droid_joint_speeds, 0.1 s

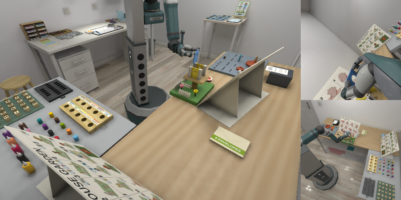R joints 95 69 88 -72 92, 32 -733 1037, 53 -84 8, -85 -53 2, 26, tips 16 19 107, 16 75 108, 6 45 65. Torso joints 748. Base. Camera -473 -1398 1357, 26 74 -62, 94 -35 -2

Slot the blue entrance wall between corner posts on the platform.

[0.01, 0.04, -0.03, -0.01, 0.05, 0.89, 0.000, 0.000, 0.000, 0.000, 0.000, 0.000, 0.000, 0.000, 0.000, 0.000, 0.000, 0.000, 0.00]
